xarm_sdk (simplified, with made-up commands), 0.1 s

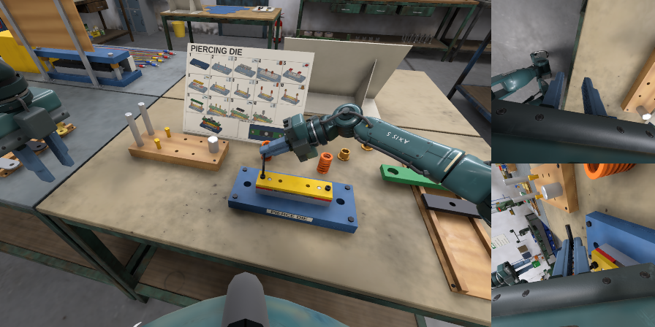R 561 -53 104, 7 86 -50, -4 -49 -87, 5. L 391 331 212, -1 1 -100, 96 -27 -1, 30. Base. Head 0 43. Camera 112 0 481, 73 0 -68, 0 -100 0
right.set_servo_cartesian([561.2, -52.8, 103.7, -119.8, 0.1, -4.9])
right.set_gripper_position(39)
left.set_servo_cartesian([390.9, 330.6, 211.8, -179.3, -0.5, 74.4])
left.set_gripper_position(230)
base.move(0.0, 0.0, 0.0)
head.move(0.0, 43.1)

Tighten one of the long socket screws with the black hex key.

right.set_servo_cartesian([559.4, -56.7, 103.7, -119.8, 0.1, -8.9])
right.set_gripper_position(2)
left.set_servo_cartesian([390.9, 330.9, 211.7, -179.3, -0.5, 74.4])
base.move(0.1, 0.0, 0.0)
